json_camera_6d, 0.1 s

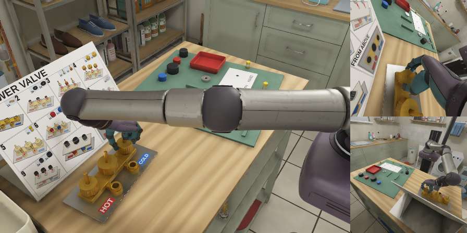R -155 78 933, -1 77 64, 80 -38 46, 40, tips 12 19 124, 24 73 126, 6 74 125, -10 43 56, -22 42 51. Base. Camera 1577, 0 -77 -64
{"arm": {"position": [-0.155, 0.078, 0.933], "rotation": [-0.593, -0.520, 0.614, 0.805, -0.377, 0.458], "gripper": 0.040, "thumb": [0.012, 0.019, 0.124], "index": [0.024, 0.073, 0.126], "middle": [0.006, 0.074, 0.125], "ring": [-0.010, 0.043, 0.056], "little": [-0.022, 0.042, 0.051]}, "base": [0.000, 0.000, 0.000]}

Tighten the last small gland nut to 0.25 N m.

{"arm": {"position": [-0.156, 0.078, 0.933], "rotation": [-0.606, -0.510, 0.610, 0.796, -0.390, 0.463], "gripper": 0.040, "thumb": [0.012, 0.016, 0.124], "index": [0.024, 0.074, 0.125], "middle": [0.006, 0.076, 0.125], "ring": [-0.011, 0.042, 0.057], "little": [-0.021, 0.042, 0.051]}, "base": [0.000, 0.000, 0.000]}
